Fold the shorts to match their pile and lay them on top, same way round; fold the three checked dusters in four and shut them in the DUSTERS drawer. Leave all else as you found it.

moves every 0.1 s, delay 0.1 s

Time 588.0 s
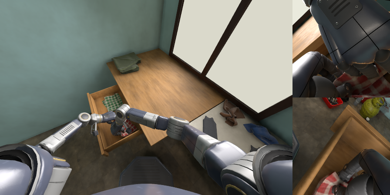C552 R458685304520597512416523450000t517537624i522553626m508552626r487547622l473549609e541618289 L445685324519597512416523450000t524457622i524443627m505456621r489457556l478458551e391608242 E500552

R491508494501500500500 L491509494
R494505495 L494506495
R497503497 L497502497
R499500499500500500500 L500500499500500500500
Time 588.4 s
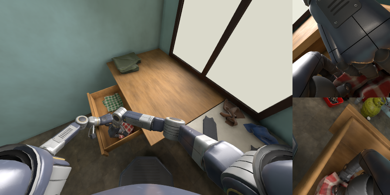C552 R454688301520597513416524451000t517537624i522553626m508552626r487547622l473549609e536618288 L441688322520597512417524450000t524457622i524443627m505456621r489457556l478458551e393610239 E500552

hold
R501499499
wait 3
L501500500
hold
hold
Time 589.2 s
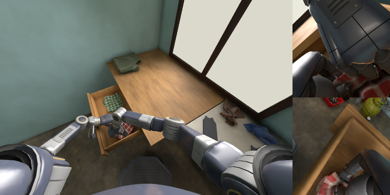C552 R454688301520597512416524451000t517537624i522553626m508552626r487547622l473549609e535617288 L441688322521597512416524450000t524457622i524443627m505456621r489457556l478458551e393610239 E500552

hold
R500494499 L500493499500500501500
R499487498499500502500 L499486498499500502500
R499479498498500503500 L498479498498500503500
R498474497497500504500 L498474497498500504500e484475504
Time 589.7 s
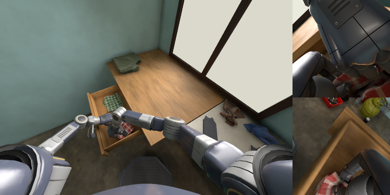C552 R453685301519597512416523450000t517537624i522553626m508552626r487547622l473549609e536617288 L441685322519597512416522450000t524457622i524443627m505456621r489457556l478458551e391608239 E500552

R497471497497500505500 L498472497498500504500
R498472497497500504500 L497471497497500504500
R498472498498500504500 L498471497497500505500
R497472497498500504500 L497472497498500505500
